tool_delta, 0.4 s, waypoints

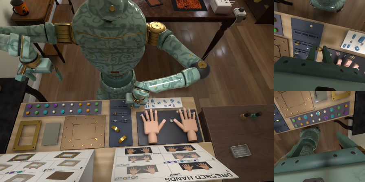R -389 637 397, 0 100 0, -100 0 -5, 110. L 18 838 348, -19 98 0, 98 19 4, 22. Base. Camera 1682, 5 88 47, 100 -5 0

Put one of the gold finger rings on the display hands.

R500500500 L512609483546503507497 B500500500
